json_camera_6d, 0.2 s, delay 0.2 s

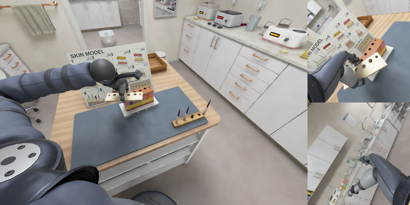R 567 12 37, 59 -59 55, 80 50 -32, 96, tips 15 -12 123, 21 106 124, 4 106 125, -13 107 122, -28 104 102. L -141 -35 571, 0 69 72, 4 72 -69, 48, tips 15 -14 124, 23 -77 125, 6 -77 125, -10 -42 56, -22 -42 51. Base. Head 25 47. Camera 558, 0 -69 -73
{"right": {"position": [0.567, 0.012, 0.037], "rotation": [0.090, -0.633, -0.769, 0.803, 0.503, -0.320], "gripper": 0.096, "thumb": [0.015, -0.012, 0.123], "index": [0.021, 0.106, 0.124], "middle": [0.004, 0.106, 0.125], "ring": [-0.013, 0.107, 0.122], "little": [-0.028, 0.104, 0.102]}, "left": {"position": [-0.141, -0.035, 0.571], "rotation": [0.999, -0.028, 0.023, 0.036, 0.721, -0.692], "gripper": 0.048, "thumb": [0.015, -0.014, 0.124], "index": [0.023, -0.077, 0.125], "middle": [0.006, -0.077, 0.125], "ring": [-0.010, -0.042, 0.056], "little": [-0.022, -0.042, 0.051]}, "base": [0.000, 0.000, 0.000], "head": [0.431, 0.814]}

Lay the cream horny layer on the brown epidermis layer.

{"right": {"position": [0.567, 0.012, 0.037], "rotation": [0.090, -0.633, -0.769, 0.803, 0.503, -0.320], "gripper": 0.096, "thumb": [0.015, -0.012, 0.123], "index": [0.021, 0.106, 0.124], "middle": [0.004, 0.106, 0.125], "ring": [-0.013, 0.107, 0.122], "little": [-0.028, 0.104, 0.102]}, "left": {"position": [-0.105, -0.089, 0.589], "rotation": [0.944, -0.237, 0.230, 0.330, 0.683, -0.651], "gripper": 0.033, "thumb": [0.017, -0.046, 0.117], "index": [0.022, -0.060, 0.122], "middle": [0.005, -0.060, 0.120], "ring": [-0.010, -0.042, 0.056], "little": [-0.021, -0.041, 0.051]}, "base": [0.000, 0.000, 0.000], "head": [0.428, 0.814]}
